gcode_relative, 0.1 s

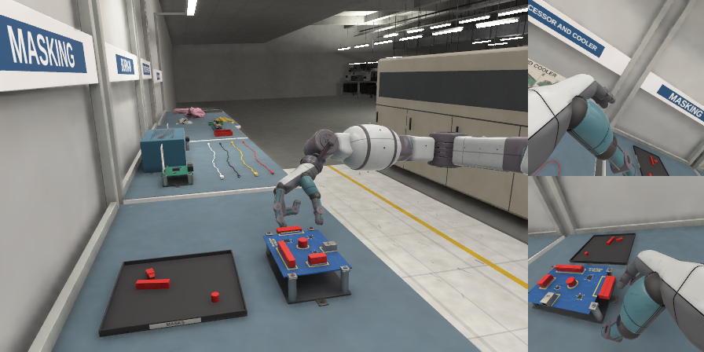R 541 -642 63, 16 63 -76, 96 -28 -2, 50, tips 21 9 153, 21 105 155, 9 54 93. L 713 39 357, 18 -92 -34, -96 -10 -26, 119, tips 21 14 152, 30 -130 154, 6 -130 154. Base. Camera 1048 144 434, -44 -86 -26, -88 47 -3

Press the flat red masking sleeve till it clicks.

T1 G91 G1 X-1.1 Y3.4 Z-0.2 A0.0 B0.0 C0.0 S49.5
